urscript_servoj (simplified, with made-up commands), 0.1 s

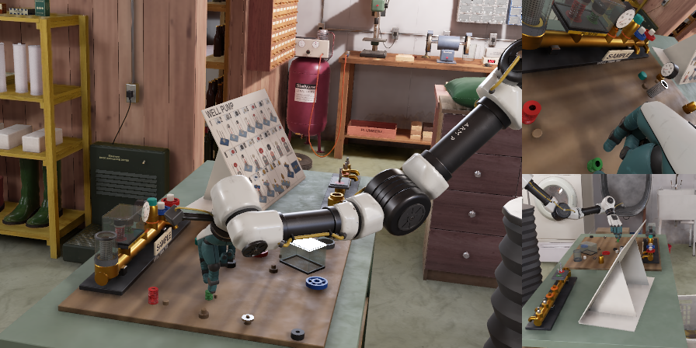R joints 31 23 59 -17 -99 98, 453 -534 927, 0 0 -100, -40 -92 0, 13, tips 15 27 124, 15 67 125, 6 43 75, -10 40 66, -21 39 60. Torso joints 446. Base. Camera 1158 391 1482, -64 -72 -28, -75 65 4
servoj([0.5485, 0.3994, 1.0333, -0.3027, -1.7260, 1.7147])
rq_move(220)
set_thumb([0.015, 0.027, 0.124])
set_index([0.015, 0.067, 0.125])
set_middle([0.006, 0.043, 0.075])
set_ring([-0.010, 0.040, 0.066])
set_little([-0.021, 0.039, 0.060])
set_torso([0.446])
set_base([0.000, 0.000, 0.0000])

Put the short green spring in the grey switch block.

servoj([0.5481, 0.3953, 1.0182, -0.3051, -1.7115, 1.7214])
rq_move(219)
set_thumb([0.015, 0.026, 0.124])
set_index([0.015, 0.066, 0.125])
set_middle([0.006, 0.044, 0.075])
set_little([-0.021, 0.039, 0.059])
